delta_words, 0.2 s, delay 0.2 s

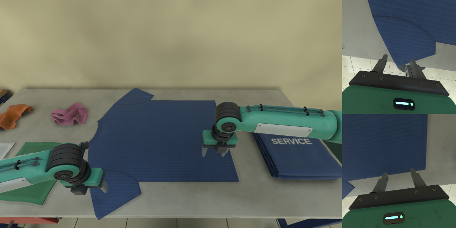R 168 539 308, 0 100 0, 100 0 0, 65. L -273 580 188, 1 100 -1, 100 -1 -1, 65. Base. Head 0 46. Camera 1470, 0 72 70, 100 0 0

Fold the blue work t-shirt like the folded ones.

R right 40 down 39 near 21 tipaway 0 close 10 L right 8 down 18 near 9 tipaway 0 close 10 B500500500
